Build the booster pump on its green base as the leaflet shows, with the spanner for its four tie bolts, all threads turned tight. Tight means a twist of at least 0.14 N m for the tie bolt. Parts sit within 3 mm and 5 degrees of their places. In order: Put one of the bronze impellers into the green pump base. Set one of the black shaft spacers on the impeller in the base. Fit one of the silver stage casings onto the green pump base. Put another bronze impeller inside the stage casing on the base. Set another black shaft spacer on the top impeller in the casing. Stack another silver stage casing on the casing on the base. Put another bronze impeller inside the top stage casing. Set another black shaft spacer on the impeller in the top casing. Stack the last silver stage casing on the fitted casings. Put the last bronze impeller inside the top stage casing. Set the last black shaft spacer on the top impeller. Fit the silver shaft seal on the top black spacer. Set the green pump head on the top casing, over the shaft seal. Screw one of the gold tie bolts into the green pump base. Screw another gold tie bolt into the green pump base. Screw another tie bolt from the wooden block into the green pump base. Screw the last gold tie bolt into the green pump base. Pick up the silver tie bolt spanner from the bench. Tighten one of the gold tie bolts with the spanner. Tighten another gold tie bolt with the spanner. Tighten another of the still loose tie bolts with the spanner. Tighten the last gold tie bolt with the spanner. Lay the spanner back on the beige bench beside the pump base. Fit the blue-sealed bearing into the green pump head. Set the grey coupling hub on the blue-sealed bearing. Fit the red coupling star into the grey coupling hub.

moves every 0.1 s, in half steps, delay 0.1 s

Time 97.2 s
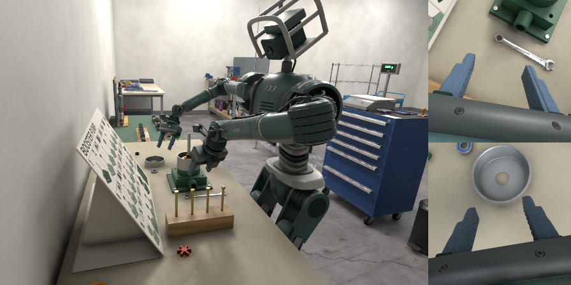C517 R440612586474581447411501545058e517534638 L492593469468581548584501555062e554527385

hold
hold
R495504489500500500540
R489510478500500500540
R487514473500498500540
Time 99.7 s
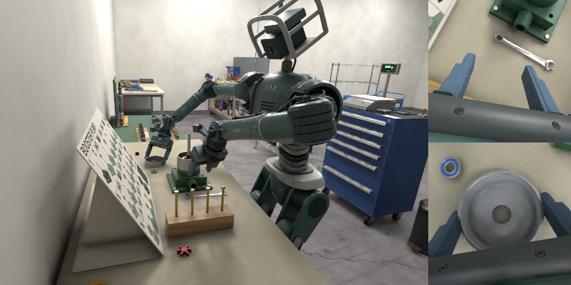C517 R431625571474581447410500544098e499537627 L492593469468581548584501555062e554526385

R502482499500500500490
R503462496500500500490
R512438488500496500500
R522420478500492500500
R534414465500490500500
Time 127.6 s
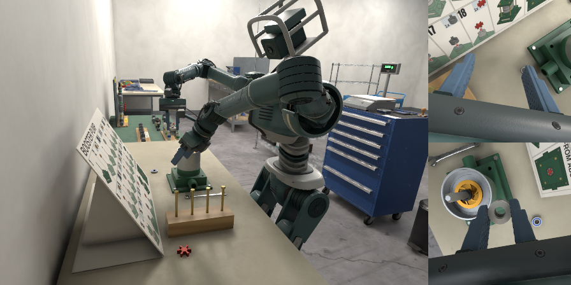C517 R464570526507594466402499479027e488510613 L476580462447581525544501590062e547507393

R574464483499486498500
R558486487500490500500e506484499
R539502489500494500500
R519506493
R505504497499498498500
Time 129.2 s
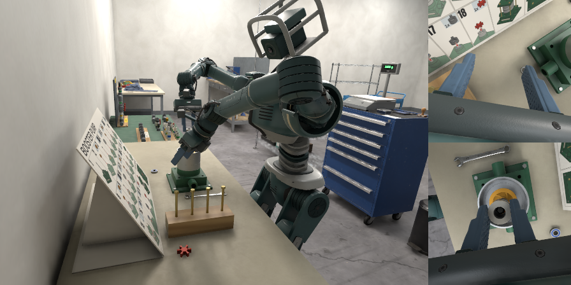C517 R479572523511594466405500470027e489509613 L476579462447581525544501590062e547507393

R500550500
R500538500
R500526500
R500518500
R500510500
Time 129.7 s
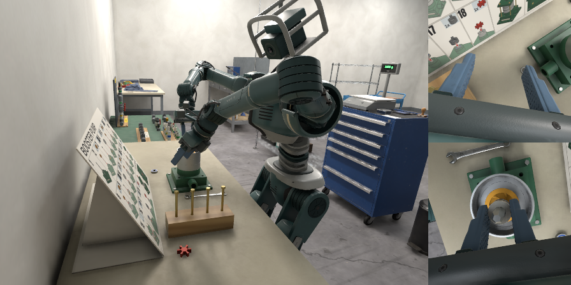C517 R479583523511594466405500470027e487513612 L476579462447581525544501590062e547507393

R500504500
hold
hold
R500500500500500500540
R500500500500500500540
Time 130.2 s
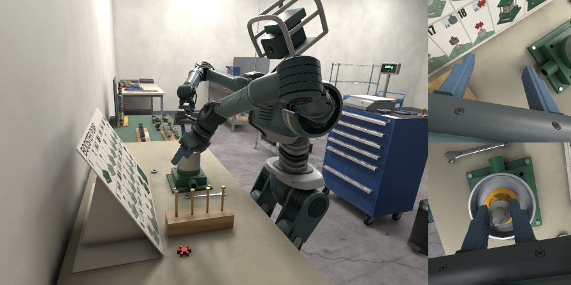C517 R479585523511594466405500470027e487513612 L476580462447581525544501590062e547507393

R500500500500500500537
hold
hold
hold
hold
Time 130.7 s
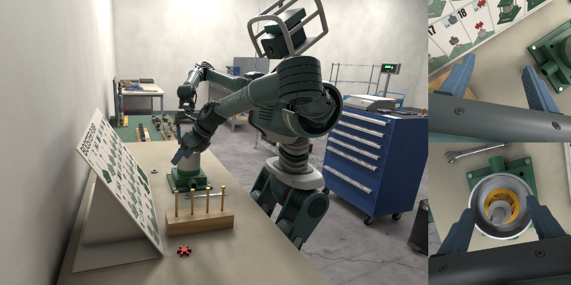C517 R479585523511594466405500470068e487513612 L476580462447581525544501590062e547507393

hold
R498496501
R498482505e509490509
R495464513e516488514
R491446522501494502500e522488522
R483436529501486502500e522490522
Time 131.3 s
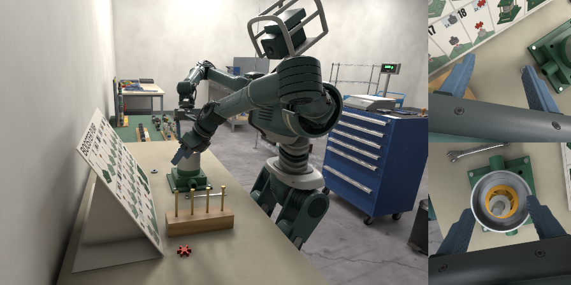C517 R479579525510594466405500470068e488512613 L476580462447581525544501590062e547507393

R470456530502464504500e511498513
R461488530502444508500e496506497
R457510526503434510500e485510487
R458518523503434510500e481506480
R458522523503434510500
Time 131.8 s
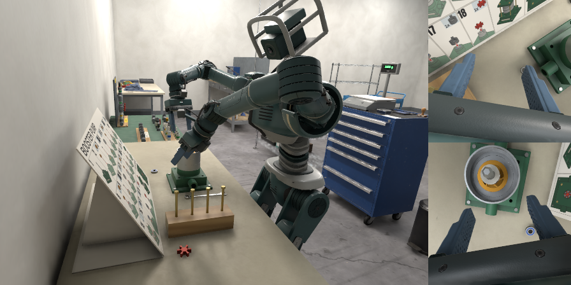C517 R469573533517595474426495432068e490512615 L476579462447581525544501590062e547507393

R456522524503432510500
R456522524501432511500
R456522524502434513500
R456520524502434513500
R453520523503432510500
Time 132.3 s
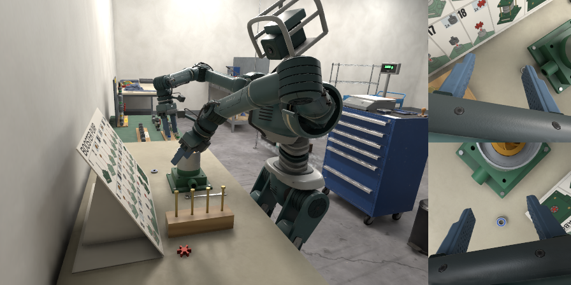C517 R457579539520597488480492402068e485515609 L476579462447581525544501590062e547507393

R453520523503432510500e484502477
R453522523503434510500
R453522523504434512500
R453520523504434509500
R453518523506434508500
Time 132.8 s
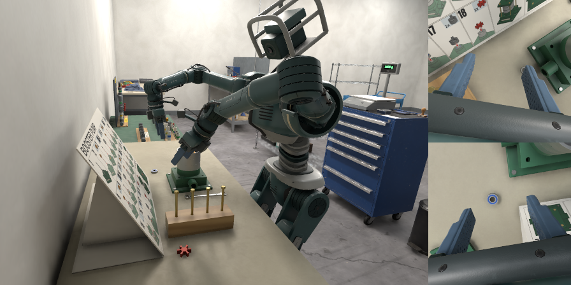C517 R445585546514599502542496409068e481517604 L476580462447581525544501590062e547507393

R452520524508432507500
R452520524508432507500
R453520523508434507500e492500484
R452520521510434506500
R451518522512434505500
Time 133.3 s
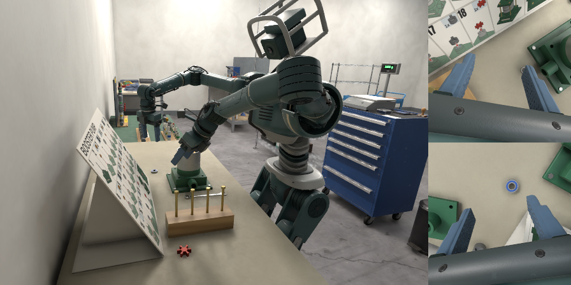C517 R432590552502599515587505451068e478519599 L476580462447581525544501590062e547507393

R451520522513434505500
R452520524514434506500
R451520522514434506500
R450518520514434506500
R450518520516434505500
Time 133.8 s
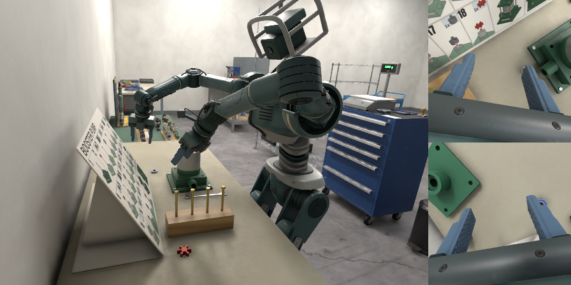C517 R418596558485596524599512512068e476521596 L476579462447581525544501590062e547507393

R452520519516434505500
R451520518516434505500
R450518520516434505500e503504505
R451518518516434505500
R451516518516436505500
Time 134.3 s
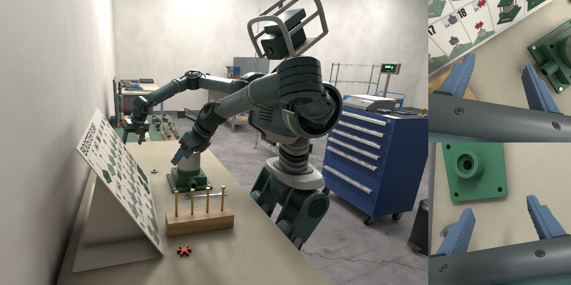C517 R405601563466591523572510568068e476524596 L476580462447581525544501590062e547507393

R453520517516434505500
R453518517514436506500
R461514512512448505500
R471510510511460504500
R485506505505478502500
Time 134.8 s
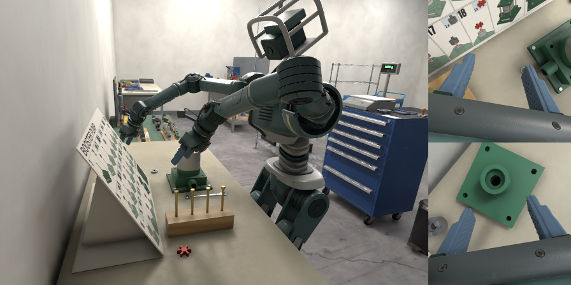C517 R393605567452587511526501597068e476527598 L476579462447581525544501590062e547507393

hold
R499500498500500500500
hold
R498502501
R488510504
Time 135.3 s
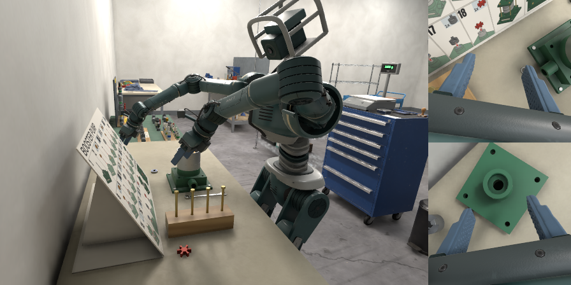C517 R392606568451587510519500598068e476528599 L476580462447581525544501590062e547507393

R478522504
R469532504
R467534505
R473532504
R480528505
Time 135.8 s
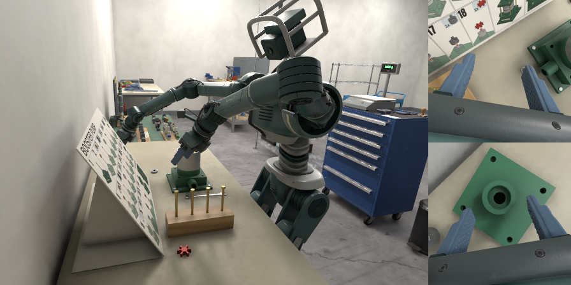C517 R385613569451587510520500598068e474534593 L476580462447581525544501590062e547507393

R484524504
R486524503
R486524503
R488522504
R494512501
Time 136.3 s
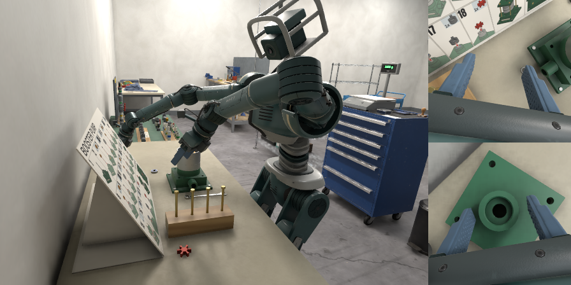C517 R381620570451587510520500598068e472541586 L476580462447581525544501590062e547507393

hold
hold
R500500500
R498500501500500500460
R500500500500500500460
R500500500500500500460
